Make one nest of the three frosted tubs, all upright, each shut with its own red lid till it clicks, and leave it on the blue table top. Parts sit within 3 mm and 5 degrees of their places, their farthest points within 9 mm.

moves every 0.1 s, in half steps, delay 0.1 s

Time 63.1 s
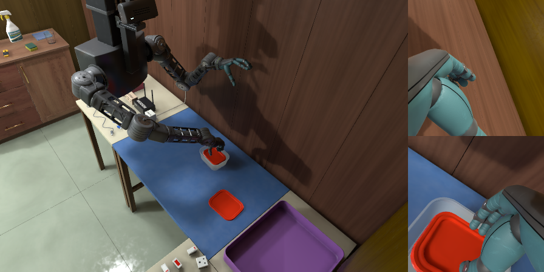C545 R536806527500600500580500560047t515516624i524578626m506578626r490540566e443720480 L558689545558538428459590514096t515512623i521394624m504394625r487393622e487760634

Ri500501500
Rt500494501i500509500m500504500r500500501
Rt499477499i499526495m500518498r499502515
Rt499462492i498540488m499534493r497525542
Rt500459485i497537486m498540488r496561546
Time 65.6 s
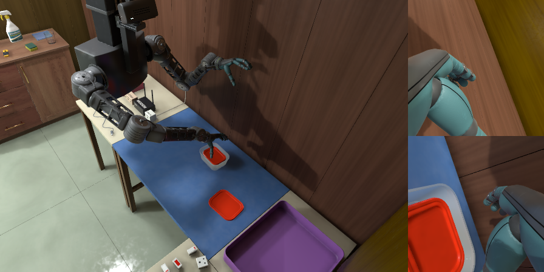C545 R541801527548585477547497588096t515468611i521625611m504625612r487626609e440717474 L558689545558538428459590514096t515512623i521394624m504394625r487393622e487760634

hold
R502500499
hold
B501500499
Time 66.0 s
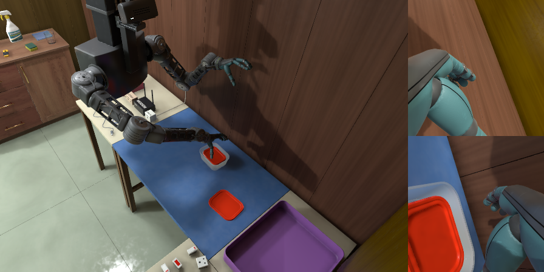C545 R541802527549584477546497589096t515468611i521625611m504625612r487626609e440719474 L558689545558538428459590514096t515512623i521394624m504394625r487393622e487760634

B507498493
B519494482
B534490469
B546487458
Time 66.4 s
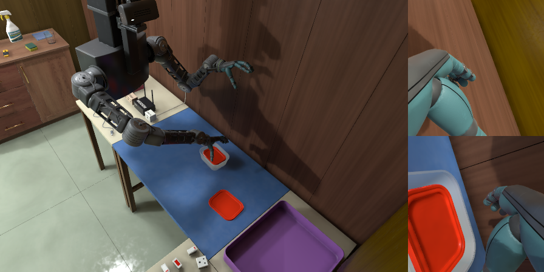C545 R542802519548584476550497587096t515468611i521625611m504625612r487626609e440719470 L560689536556538426459590516096t515512623i521394624m504394625r487393622e491760630

B554486450
B558488446
B558491446
B553493450
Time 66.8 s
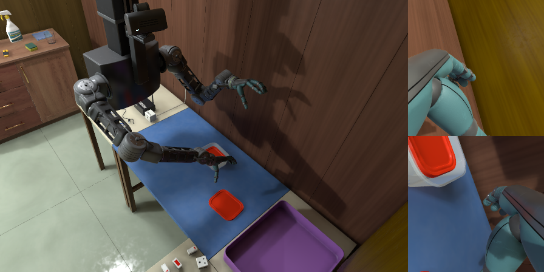C545 R549802479544584468562497578096t515468611i521625611m504625612r487626609e440719449 L569689494544538419462590522096t515512623i521394624m504394625r487393622e513760599

B545496458
B534498468
B521499479
B508500492
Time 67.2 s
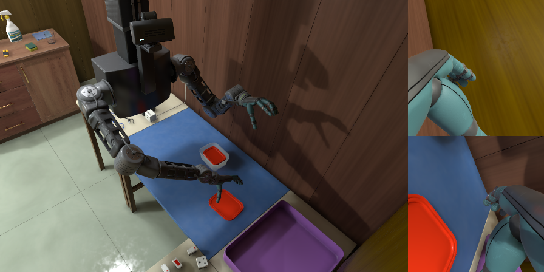C545 R551801450540584463571497570096t515468611i521625611m504625612r487626609e439719431 L573689462534538414465590526096t515512623i521394624m504394625r487393622e531760571

hold
hold
R500500500498500501500
hold
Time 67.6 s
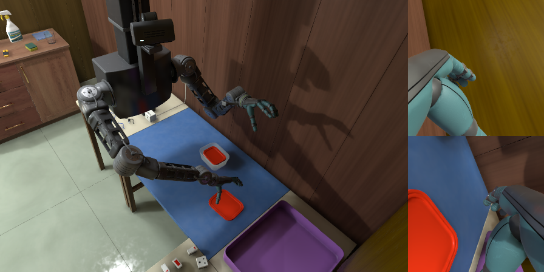C545 R551802450540584463571497570096t515468611i521625611m504625612r487626609e439719430 L572689462533538414465590526096t515512623i521394624m504394625r487393622e532760568

hold
hold
hold
R500502500
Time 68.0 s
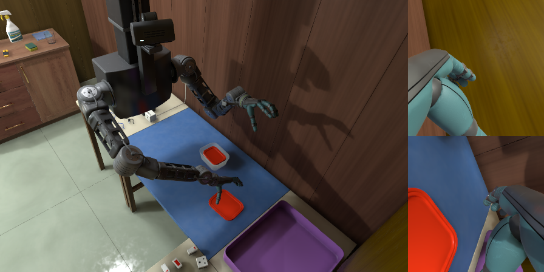C545 R551802449540584463571498570096t515468611i521625611m504625612r487626609e439719430 L572689462533538414465590526096t515512623i521394624m504394625r487393622e532760568

R502520499
R501540498
R502560499
R502568499500498500500
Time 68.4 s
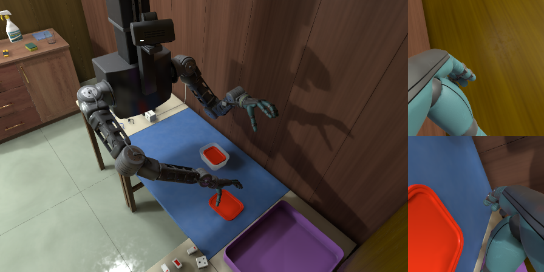C545 R551807449540584463571497570096t515468611i521625611m504625612r487626609e440721432 L573689461533538414465590526096t515512623i521394624m504394625r487393622e533760568

R504560499
R503542497
R501520498
R499506498
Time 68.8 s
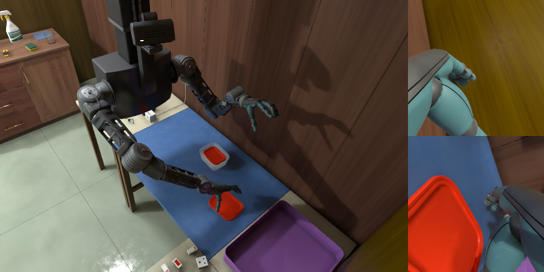C545 R552819449540584463571497571096t515468611i521625611m504625612r487626609e445724438 L573689461533538414465590526096t515512623i521394624m504394625r487393622e533760568

hold
hold
hold
hold
R501514504
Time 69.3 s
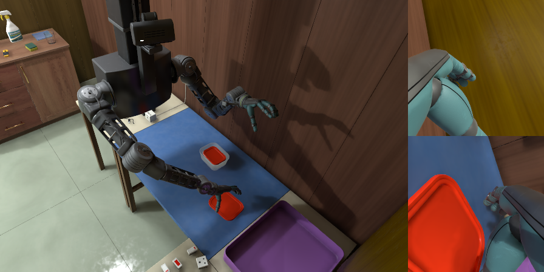C545 R552819448540584463571498571096t515468611i521625611m504625612r487626609e446724439 L573689461533538414465590526096t515512623i521394624m504394625r487393622e533760568

R502528508499500498500
R502532508
R501524502
R503516497
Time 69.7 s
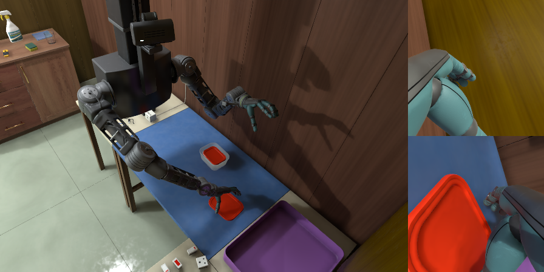C545 R552825450541584463571497571096t515468611i521625611m504625612r487626609e448726443 L572689461533538414465590526096t515512623i521394624m504394625r487393622e533760568

R501512498
hold
hold
Ri500495504m500495504r500495504
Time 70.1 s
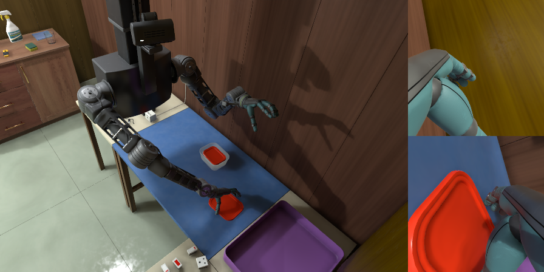C545 R552826449541583463571497571096t515468611i521625611m504625612r487626609e450726446 L573689461533538414465590526096t515512623i521394624m504394625r487393622e533760568

hold
R500502500t500501501i500499500m500501500
Rt500506504i500498501m500500499
Rt500508505i500497502r500497502
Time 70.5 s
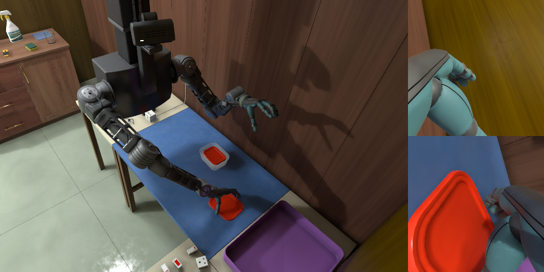C545 R552827449541584463571497571096t515468612i521623613m504623615r487621613e450726446 L573689461533538414465590526096t515512623i521394624m504394625r487393622e533760568

Ri500496502m500498501
Rt501506503
Ri500496502r500499501
hold
Ri500496503
Rt502506503i500495503m500499501r500499501
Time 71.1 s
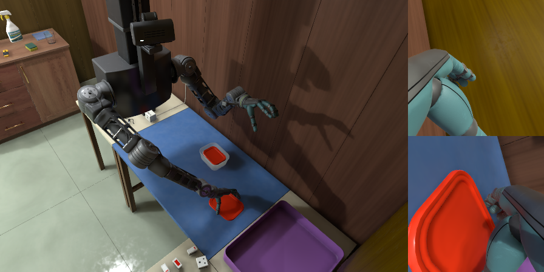C545 R552826449540583463571497571096t514472614i520623614m504621615r487618615e451726446 L573689461533538414465590526096t515512623i521394624m504394625r487393622e533760568

hold
R501504502i500494503m500498501r500498501
R501506502
hold
hold
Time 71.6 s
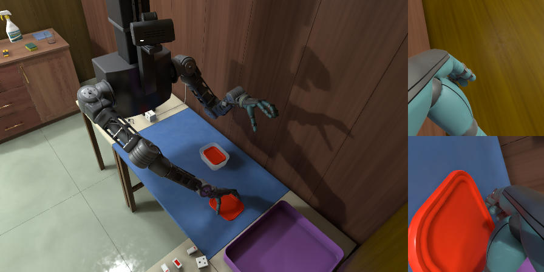C545 R552827449541583463571497571096t514472614i520622614m504620616r487616616e451726446 L573689461533538414465590526096t515512623i521394624m504394625r487393622e533760568

hold
R499504502t501506503i501494503
Rt501505503
R499502502t501504502i501495503e496506499
Re496504499
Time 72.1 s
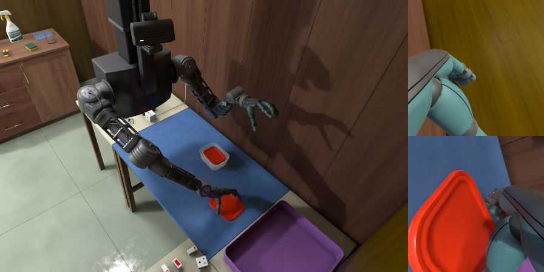C545 R552826449540583462571497571096t514473614i520622614m504620616r487616616e451726446 L573689461533538414465590526096t515512623i521394624m504394625r487393622e533760568

Rt501502501
hold
R499502502
R499500502
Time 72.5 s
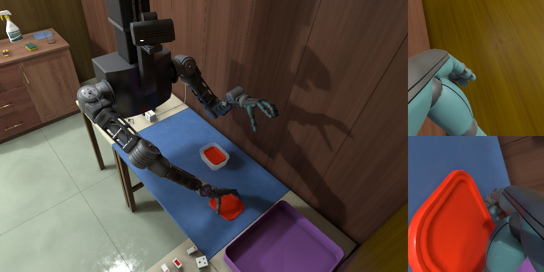C545 R552826449540583463571497571096t514473615i521623614m504620616r487616616e450726446 L573689461533538414465590526096t515512623i521394624m504394625r487393622e532760568

Rm500501500
R498496501t501501500
R500488500
R500474500i500495502
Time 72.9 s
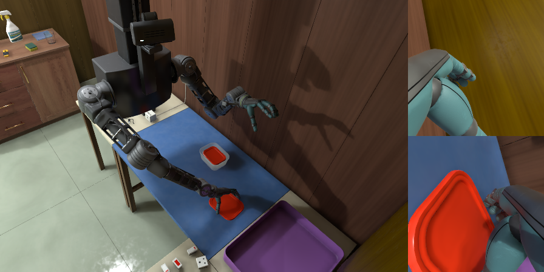C545 R552826449540584463571497571096t515474615i521623614m504621616r487616616e450726445 L573689461533538414465590526096t515512623i521394624m504394625r487393622e532760568

R501464502
R499474498t499500500i500496502
Ri500495503
hold
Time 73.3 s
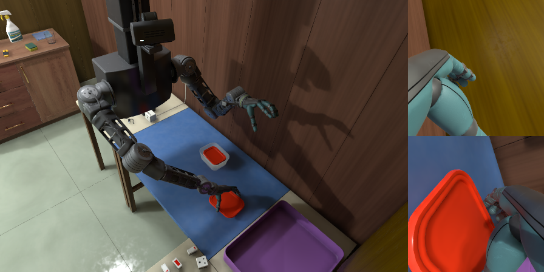C545 R552820449540583463571497571096t515474614i521623614m504621616r487616616e446726440 L572689461533538414465590526096t515512623i521394624m504394625r487393622e532760568

R501500502
hold
hold
R497484518
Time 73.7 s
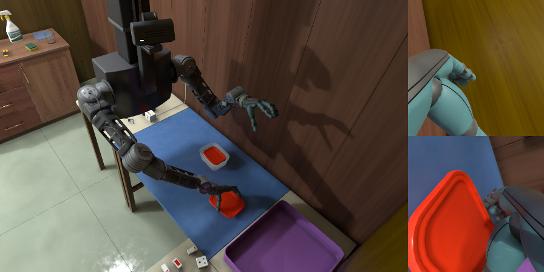C545 R552820449541583463571497571096t515473614i522622614m504621616r487616616e445726440 L573689461533538414465590526096t515512623i521394624m504394625r487393622e532760568

R494466535
R488456558502502501500
R487454579502504499500
R487456591500506500500
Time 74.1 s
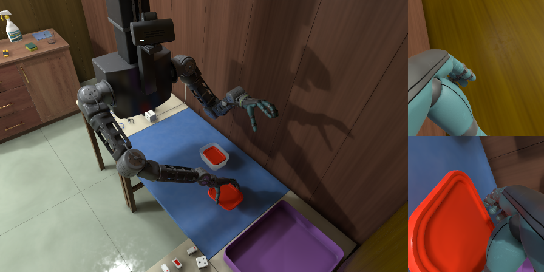C545 R550813459540584463571497570096t515473614i522622614m504621616r487616616e439731437 L572689461533538414465590526096t515512623i521394624m504394625r487393622e532760568

R484464596500506500500
R485470598500506500500
R483474601500506500500
R482478603500506500500
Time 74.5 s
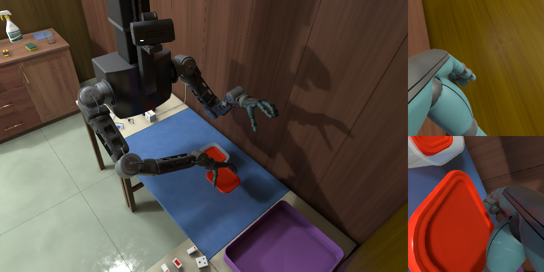C545 R547805479538584461575497566096t515473614i522622614m504621616r487616616e434740440 L573689461533538414465590526096t515512623i521394624m504394625r487393622e532760568

R482484603500504500500
R482490603498504501500
R484492603501506502500e508540564
R483500599501506502500e504542570
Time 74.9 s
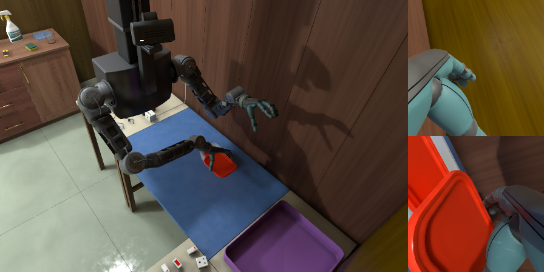C545 R543802502536584459577498563096t515473614i522622614m504621616r487616616e436747450 L573689461533538414465590526096t515512623i521394624m504394625r487393622e532760568

R483508590500504500500e506530565
R487514570e507520552
R493516548500502500500t501501501i499495503e498520544
R495512524e496516528
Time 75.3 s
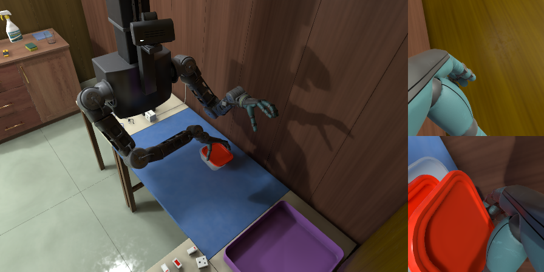C545 R540804519534584459579498561096t515473614i522622614m504621616r487616616e437754463 L573689461533538414465590526096t515512623i521394624m504394625r487393622e532760568

hold
Rt499501500i499495502
Ri500496502
R501500502t499500500
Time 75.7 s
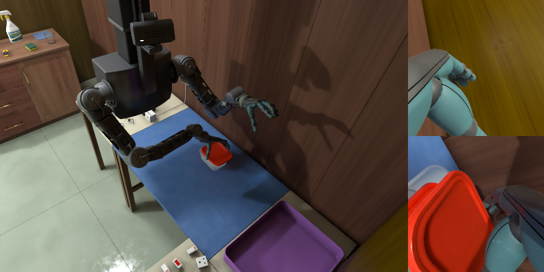C545 R540805521534584458580498560096t516473615i521622614m504621616r487616616e436756467 L573689461533538414465590526096t515512623i521394624m504394625r487393622e532760568

R493508510i500497502
R486514517501498502500e485516515
R485520515502498501500i500497501e479522521
R488520510e480518518
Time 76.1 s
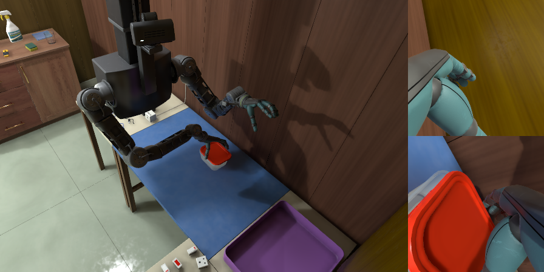C545 R538807523534585459579498561096t515473615i521623614m504621616r487616616e435757468 L573689461533538414465590526096t515512623i521394624m504394625r487393622e533760568

R495518506
R499514502
Rt500501501i499495503
R500502500t500501500i500496502
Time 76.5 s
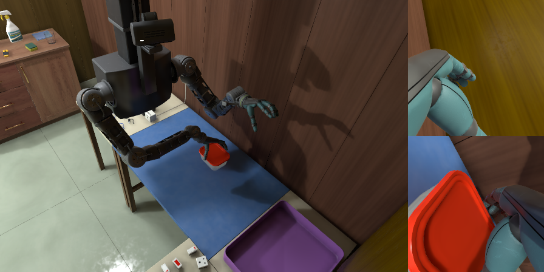C545 R537810524534585460579498561096t515473615i521622614m504621616r487616616e432760471 L573689461533538414465590526096t515512623i521394624m504394625r487393622e532760568

Ri500499501
Rt500499499i500502499m500501499r500501499
R500496500t500496498i500503497m500504497r500504498
R500492500t500494495i500505495m500506495r500506496
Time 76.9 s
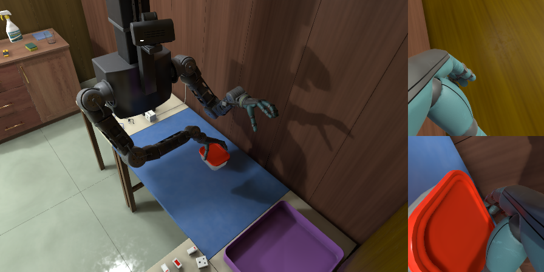C545 R537810524534585460579498561096t515473614i521624613m504621616r487616616e432760471 L573689461533538414465590526096t515512623i521394624m504394625r487393622e532760568

R499482498t500495496i500503496r500509493
R499474498501500502500t500501501i500492506m500493505r500495503
R501478498509500508500t500511508i500488510m500488509r500488508
R502486499518500513500t500512508i500488509m500488509r500488508
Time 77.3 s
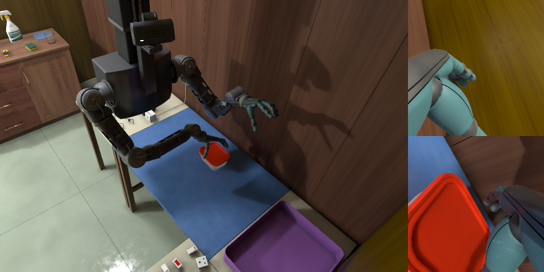C545 R537806524533586461579498561096t515469612i521623613m504622615r487620614e433759470 L573689461533538414465590526096t515512623i521394624m504394625r487393622e532760568

R500490500522500519500t500510506i500486509m500488508r500487505
R500492500522500519500i500485507m500488505r500487503
R501492502524500518500t500503502i500487505m500487503e517482480
R502494501524500518500t500505502i500489502m500488501r500488501e525472472
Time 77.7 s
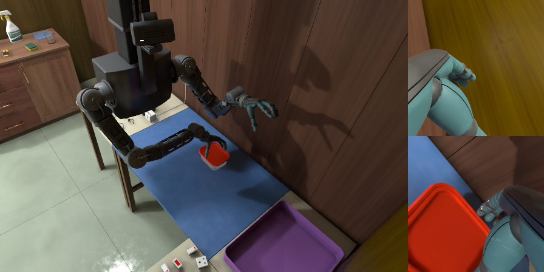C545 R536805525521595475579498561096t515481620i521605624m504606625r487602621e434758468 L573689461533538414465590526096t515512623i521394624m504394625r487393622e532760568

R501494498522500519500t500509504i500493501m500488501r500495500e525470472
R500496500522500519500t500512504i500495500m500495500r500496500e522472475
R500498500524500518500t500511503i500495500m500495500r500497500
R502498499521500517500t500509501e515482487
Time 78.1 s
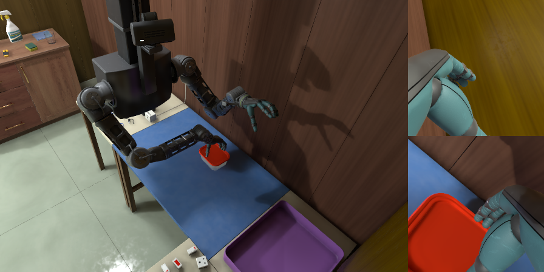C545 R536804526508599492579498561088t515491624i521595626m504594625r487594622e439752463 L573689461533538414465590526096t515512623i521394624m504394625r487393622e532760568

R500498500514500511500t500505500i500497500
Rt500504500
Rt500504500
Ri500498500m500499500
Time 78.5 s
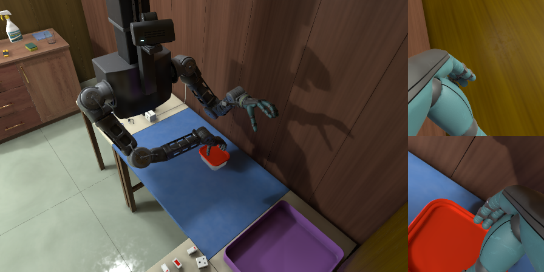C545 R536803526502600501579498561077t515499625i521591626m504592625r487592622e441749461 L573689461533538414465590526096t515512623i521394624m504394625r487393622e533760568

R502502499t500501500i499500500m500500499
R501516502500498500500t500504500i500497500m500498500
R499530504t500501500i500501500m500501500
R494534502
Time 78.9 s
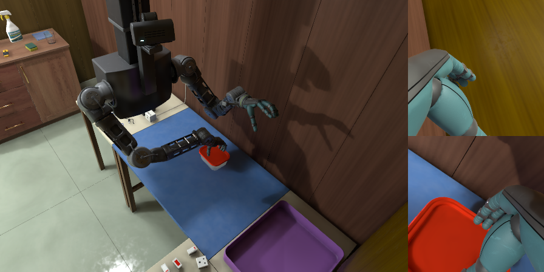C545 R536806526502600501579498561072t515503625i521590626m504591625r487592622e441750461 L573689461533538414465590526096t515512623i521394624m504394625r487393622e533760568

R491530498m500501500
R486536496
R481546493
R479550492
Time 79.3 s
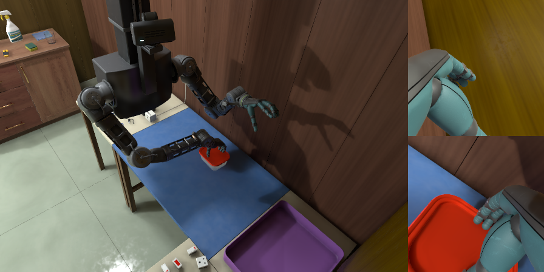C545 R536808527502600501579498561075t514501624i521591626m504590625r487592622e440751463 L573689461533538414465590526096t515512623i521394624m504394625r487393622e532760568

hold
R485534490m500502501
R491518492t502502501
R496506495
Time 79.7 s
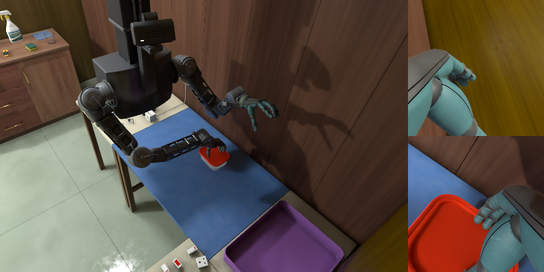C545 R536808527502600500579499561075t514502624i521592625m504591625r487592622e441751463 L573689461533538414465590526096t515512623i521394624m504394625r487393622e532760568

R501494498502500499500
R501478498t502500500
R502466499
R502476499t500499500m500499500e505488490
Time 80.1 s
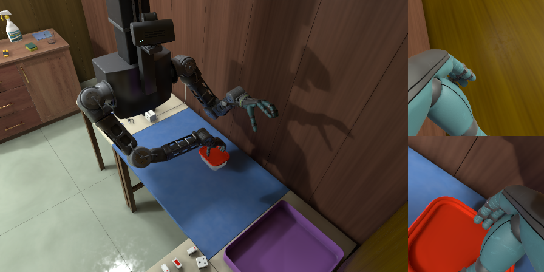C545 R536805526501600501579498561074t516503625i521592625m504592626r487592622e441751462 L573689461533538414465590526096t515512623i521394624m504394625r487393622e533760568

Rt499499500
hold
hold
hold
hold
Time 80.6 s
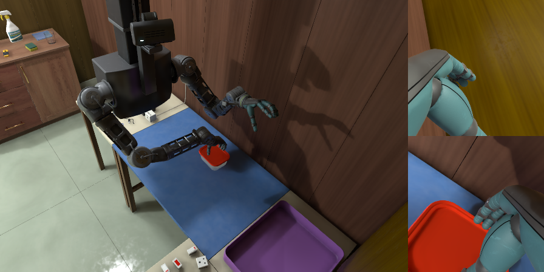C545 R536803526502600501579498561074t515502625i521592625m504592626r487592622e442749461 L573689461533538414465590526096t515512623i521394624m504394625r487393622e533760568

R489476497t500487499i500512500m500513500r500513500
R475448493t500478494i500524493m500525494r500519496
R463424488t498477491i500523490m500521493r500523493e496470443
R457412488t497485492i500514492m500515492r500515493e499460438
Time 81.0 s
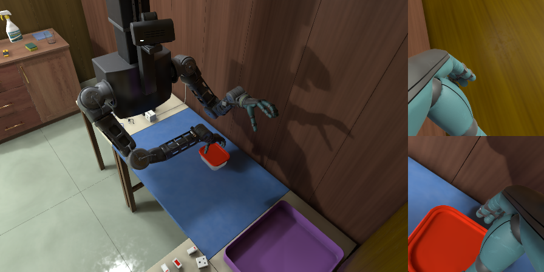C545 R532796526502600501579498561096t515485622i521609623m504609623r487607620e440749458 L573689461533538414465590526096t515512623i521394624m504394625r487393622e532760568

R459414489i500509494m500507496r500510495
R464428492t502496497i500503497
R478458496
Ri500499500
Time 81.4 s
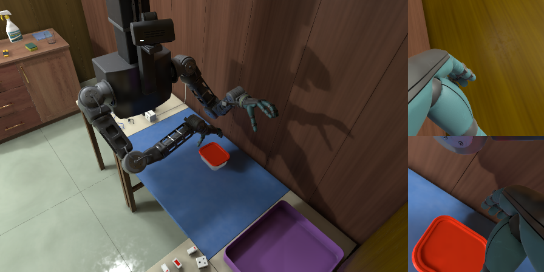C545 R524779524502600501579498562096t514475615i521619616m504619617r487620614e439742447 L573689461533538414465590526096t515512623i521394624m504394625r487393622e533760568

hold
hold
hold
hold
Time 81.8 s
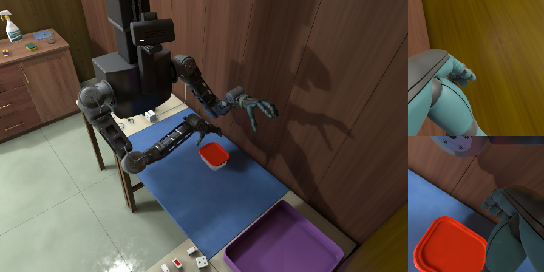C545 R524778523502600501579498562096t516474615i521619616m504619617r487620614e439742447 L573689461533538414465590526096t515512623i521394624m504394625r487393622e532760568

hold
hold
hold
hold
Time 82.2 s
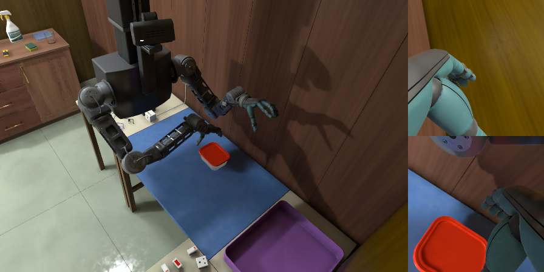C545 R524778523502600501579498562096t516474615i521619616m504619617r487620614e439742447 L573689461533538414465590526096t515512623i521394624m504394625r487393622e532760568

hold
